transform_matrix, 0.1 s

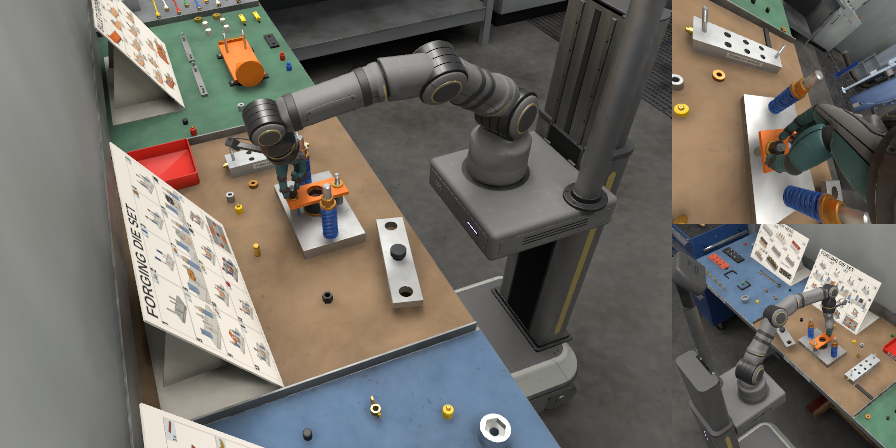R 530 -13 92, 14 11 -98, -73 -66 -18, 16, tips 13 20 104, 13 60 105, 5 37 62. Base. Camera 707 864 825, -21 -70 -69, -94 34 -5
matrix: 0.674 -0.726 0.138 0.530 -0.739 -0.664 0.114 -0.013 0.009 -0.179 -0.984 0.092; gripper: 0.016; thumb: 0.013 0.020 0.104; index: 0.013 0.060 0.105; middle: 0.005 0.037 0.062
base: 0.000 0.000 0.000

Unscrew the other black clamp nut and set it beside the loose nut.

matrix: 0.529 -0.836 0.145 0.529 -0.848 -0.522 0.090 -0.012 0.001 -0.171 -0.985 0.090; gripper: 0.010; thumb: 0.013 0.024 0.104; index: 0.013 0.056 0.105
